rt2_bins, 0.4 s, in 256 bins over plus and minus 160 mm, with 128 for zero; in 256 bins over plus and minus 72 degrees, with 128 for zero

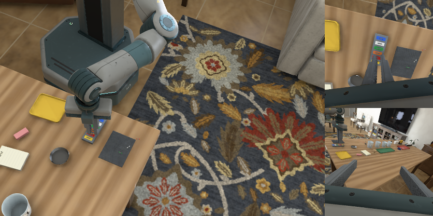R 646 -62 225, 56 78 -26, 83 -55 13, 128. L 625 553 42, -1 0 -100, -50 87 0, 11. Camera 1008 937 1070, -48 -20 -85, -52 85 10

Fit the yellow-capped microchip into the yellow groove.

0 128 128 128 128 128 128 0 132 126 120 129 128 119 239
